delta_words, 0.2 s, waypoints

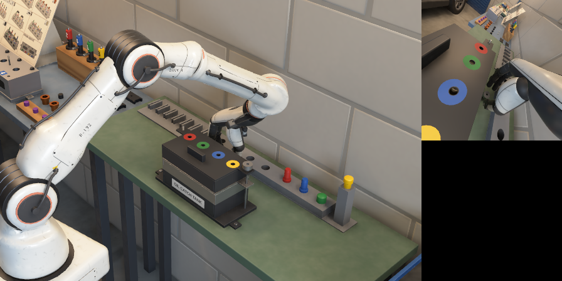R 67 1014 1478, 0 100 0, -61 0 79, 38, tips 21 37 177, 34 96 178, 9 96 177, -14 57 93, -30 55 85. Base. Camera 1059, 1 54 84, 100 -2 0

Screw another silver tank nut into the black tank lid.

R down 11t500500499r500500500l500500499 B500500500
